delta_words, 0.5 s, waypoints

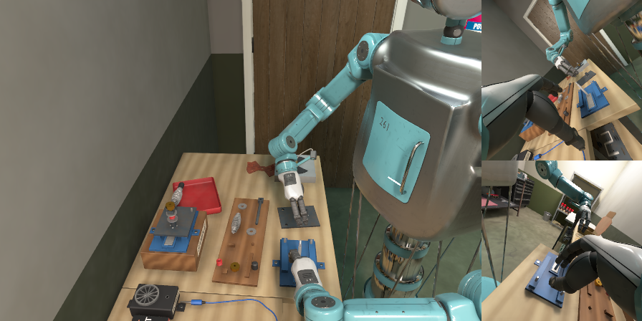R 157 716 815, 24 94 -23, -14 -20 -97, 30, tips 15 24 124, 24 69 126, 7 70 125. L 116 695 558, -5 90 44, 12 44 -89, 96, tips 15 12 123, 24 -105 124, 6 -106 125. Base. Camera 825, -2 53 85, 100 3 0

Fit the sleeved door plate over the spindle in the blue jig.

R right 12 down 6 away 45 tipaway 5 ccw 30 tipleft 15t500500500i500500500m500499500 L right 0t500500500i499500500
